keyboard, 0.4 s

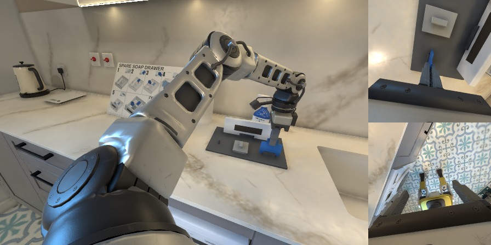R 228 140 -19, 0 100 0, 38 0 -93, 110. L 311 323 488, 0 100 0, 38 0 92, 3. Head 68 27. Camera 389, 0 45 89, 100 0 0

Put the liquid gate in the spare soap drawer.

L> a21 r30 s5 x3
